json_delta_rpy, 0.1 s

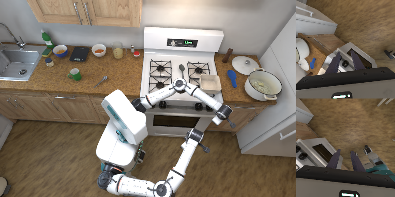R 431 86 1138, 4 8 -100, -56 -82 -9, 43. L 611 351 1133, 21 31 -93, -52 -77 -37, 44. Base. Camera 270 -322 2216, -15 54 -83, 95 30 2

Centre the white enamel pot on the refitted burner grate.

{"right": {"position": {"x": 0.0, "y": 0.5, "z": 0.1}, "rotation": {"roll": 0.0, "pitch": 0.0, "yaw": 0.2}}, "left": {"position": {"x": 0.1, "y": 0.6, "z": -0.4}}, "base": {"forward": 19.9, "left": -0.5, "turn_left": 1.1}}
